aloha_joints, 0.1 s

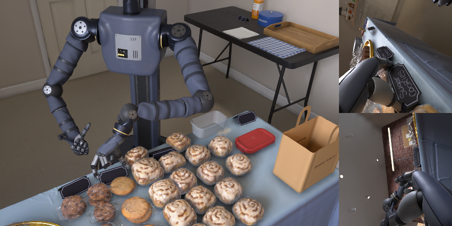R joints 30 28 -88 66 -124 -87 -56, 455 -99 38, -4 50 87, 100 8 0, 92, tips 15 -7 124, 21 100 125, 4 100 125, -12 101 122, -28 100 104. L joints 55 29 -64 93 37 -61 -5, 625 86 23, 35 26 -90, -56 83 2, 96, tips 13 14 121, 23 -104 124, 7 -96 125, -10 -40 64, -21 -39 58. Torso joints 578. Camera 1399 461 835, -81 -17 -55, -21 98 1
[0.956, 0.511, -1.113, 1.625, 0.649, -1.058, -0.096, 1.00, 0.013, 0.014, 0.121, 0.023, -0.104, 0.124, 0.007, -0.096, 0.125, -0.010, -0.040, 0.064, -0.021, -0.039, 0.058, 0.522, 0.497, -1.531, 1.157, -2.163, -1.515, -0.984, 0.95, 0.015, -0.007, 0.124, 0.021, 0.100, 0.125, 0.004, 0.100, 0.125, -0.012, 0.101, 0.122, -0.028, 0.100, 0.104, 0.578]

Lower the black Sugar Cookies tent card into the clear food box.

[0.952, 0.511, -1.114, 1.621, 0.647, -1.050, -0.097, 0.85, 0.015, -0.007, 0.127, 0.023, -0.090, 0.127, 0.007, -0.089, 0.125, -0.010, -0.040, 0.061, -0.020, -0.039, 0.055, 0.523, 0.496, -1.531, 1.156, -2.163, -1.514, -0.983, 0.96, 0.015, -0.006, 0.124, 0.021, 0.101, 0.125, 0.004, 0.100, 0.125, -0.012, 0.100, 0.122, -0.028, 0.101, 0.104, 0.578]
